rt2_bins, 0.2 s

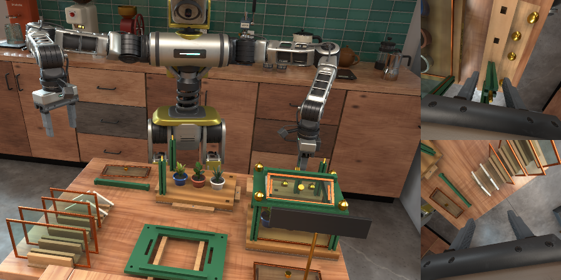R 420 -390 282, 0 0 -100, 78 -62 0, 66. L 416 366 126, 0 0 -100, -97 24 0, 48. Base. Camera 1379 -76 735, -88 12 -46, 11 99 5

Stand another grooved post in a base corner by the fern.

0 128 128 128 128 128 128 101 128 128 128 128 128 129 235 128 128 128
